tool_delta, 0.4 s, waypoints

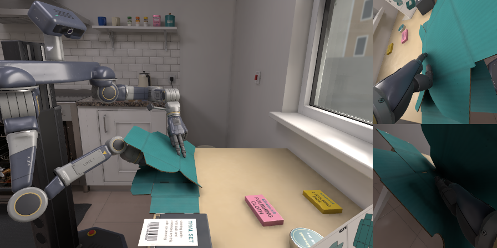R -99 453 839, 30 95 11, 89 -32 34, 30, tips 56 104 74, 27 143 97, 4 154 102, -18 145 98, -40 123 85. L -54 363 935, -6 99 14, -38 -15 91, 50, tips 26 -85 86, 27 -147 92, 5 -154 102, -10 -37 58, -21 -38 55. Base. Camera 1231, 0 26 97, 100 -1 0

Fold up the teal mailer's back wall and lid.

R501490514511501500485t499500501i501493508m501479518r500494507l500500500 L500501503498500501499t501504506i505511512m500500500r500501501l501500500 B500500500
